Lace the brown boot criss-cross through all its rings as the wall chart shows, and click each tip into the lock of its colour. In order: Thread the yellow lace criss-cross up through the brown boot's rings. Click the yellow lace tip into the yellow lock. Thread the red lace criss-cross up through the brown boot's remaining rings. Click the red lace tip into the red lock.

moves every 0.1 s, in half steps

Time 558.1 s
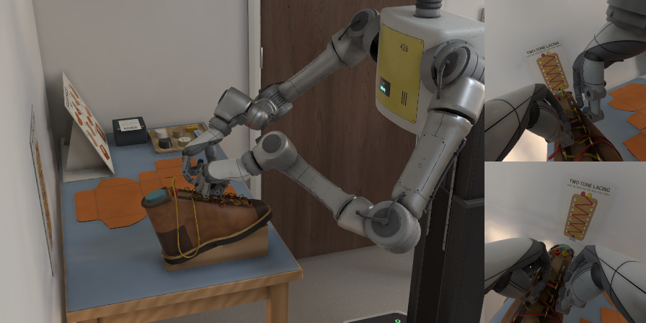C525 R467686615505593464404495472004t517536622i518566624m507547580r489544571e520668720 L471690605460589521590534527000t518457622i520443624m507453571r489454562e579680546

R502504498 L498498512
R502508496 L496498516
R502512496502500498500 L496498516
R502512496 L496498516
R504510496
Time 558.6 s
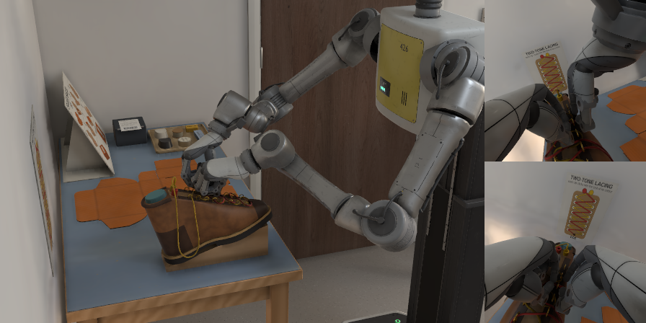C525 R467689614506593465404496472004t517536622i518566624m507547580r489544571e520669719 L469690609458588521589535528000t518457622i520443624m507453571r489454562e577681550

R504508498500500498500 L502498504
R502504498
R502502498
hold
Ri500501500
Rt500502500i500499500
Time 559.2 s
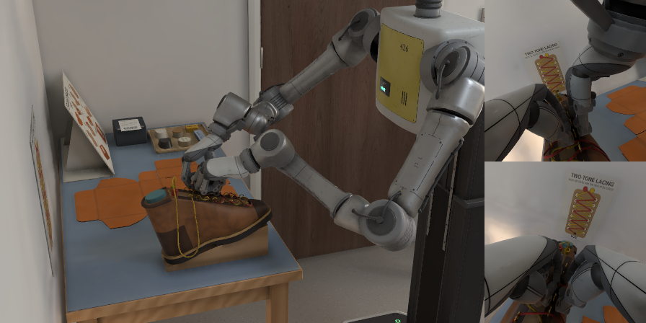C525 R467690614507593465404497472004t517536622i519564623m507547580r489544571e520669719 L469690609458588521589535528000t518457622i520443624m507453571r489454562e577681550

Rt501505500i501496500
hold
Rt501505500i500496501
Rt501505500i500496501
Rt501505500i500496500
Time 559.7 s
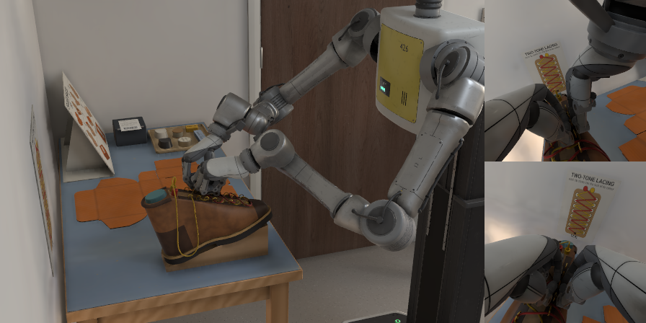C525 R467690614507593465404497472000t518542622i519559624m507547580r489544571e520669719 L469690609458588521589535528000t518457622i520443624m507453571r489454562e577681550

Rt501505500i501495500
Rt500502499i500498499
Rt501506497i501494497m500500498r500500499
Rt501507497m500500496r500500497
Rt501508497i501493497
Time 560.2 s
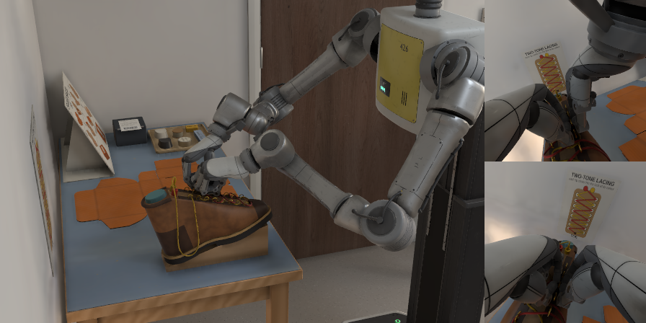C525 R467690614507593465404497472000t518543623i519558624m507547577r489544569e520669719 L469690609458588521589535528000t518457622i520443623m507453571r489454562e577681550

Rt501509497i501492497m500500497r500500497 Lr500500501
Rt501509497i502492496m500500497r500500497 Lt500499499i500501499m500500502r500501502
Rt501508497m500500497r500500497 Lt499503500i499496500m500500505r500501506
Rt501509496m500500497r500500497 Lt499506500i499492500r500502507
Rt501508497m500500497r500501497 Lt499506500r500501506
